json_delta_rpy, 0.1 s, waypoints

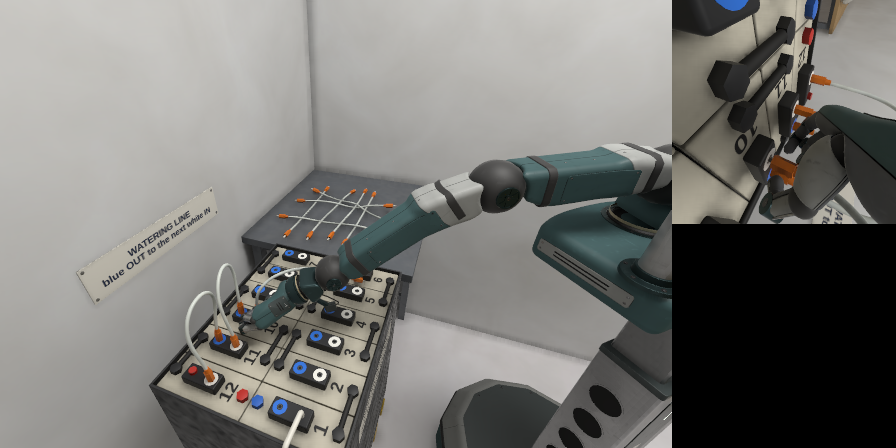R 309 799 894, 71 43 -55, -56 83 -7, 21, tips 16 21 108, 17 69 108, 6 44 68. Base. Camera -251 785 1479, 79 -28 -54, -34 -94 -1

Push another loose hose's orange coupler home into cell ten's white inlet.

{"arm": {"position": {"x": 0.0, "y": 0.0, "z": 8.0}, "rotation": {"roll": 0.2, "pitch": 0.0, "yaw": 0.0}, "grip": 0.17, "thumb": {"thumb_x": 0.7, "thumb_y": 3.9, "thumb_z": -1.1}, "index": {"index_x": 0.1, "index_y": -0.4, "index_z": -0.4}, "middle": {"middle_x": 0.0, "middle_y": 0.0, "middle_z": 5.5}}, "base": {"forward": -0.6, "left": 0.0, "turn_left": -0.1}}
